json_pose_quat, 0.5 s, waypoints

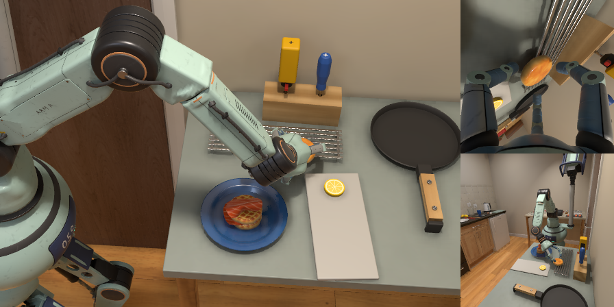R 558 218 49, 23 71 -67, 19 64 74, 69, tips 0 -43 146, 37 21 147, -37 21 147. Base. Camera 517 -639 1039, -9 64 -76, 99 14 0
{"arm": {"position": [0.558, 0.218, 0.049], "rotation": [0.066, 0.134, 0.904, 0.401], "gripper": 0.069, "thumb": [0.000, -0.043, 0.146], "index": [0.037, 0.021, 0.147], "middle": [-0.037, 0.021, 0.147]}, "base": [0.000, 0.000, 0.000]}

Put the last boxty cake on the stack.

{"arm": {"position": [0.558, 0.218, 0.042], "rotation": [0.065, 0.134, 0.904, 0.401], "gripper": 0.070, "index": [0.038, 0.022, 0.147], "middle": [-0.037, 0.022, 0.147]}}
